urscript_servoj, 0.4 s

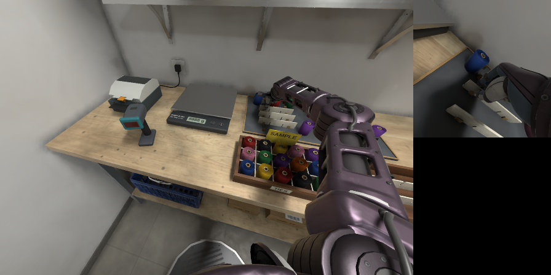R joints 91 53 -104 48 75 -43 37, 637 -493 37, 8 -5 -100, 86 -50 9, 0, tips 13 32 105, 21 44 106, 6 45 106, -8 34 56, -17 33 50. Torso joints 640. Base. Camera 128 -25 461, 66 -18 -73, -27 -96 0
servoj([1.5843, 0.9240, -1.8228, 0.8435, 1.3093, -0.7516, 0.6532])
rq_move(254)
set_thumb([0.013, 0.032, 0.105])
set_index([0.021, 0.044, 0.106])
set_middle([0.006, 0.045, 0.106])
set_ring([-0.008, 0.034, 0.056])
set_little([-0.017, 0.033, 0.050])
set_torso([0.640])
set_base([0.000, 0.000, 0.0000])

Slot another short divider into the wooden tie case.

servoj([1.6241, 0.9370, -1.8117, 0.8669, 1.3034, -0.7970, 0.6429])
rq_move(253)
set_thumb([0.017, 0.064, 0.087])
set_index([0.015, 0.025, 0.097])
set_middle([0.004, 0.028, 0.095])
set_ring([-0.008, 0.034, 0.053])
set_little([-0.018, 0.033, 0.047])
set_base([0.000, 0.000, 0.0005])
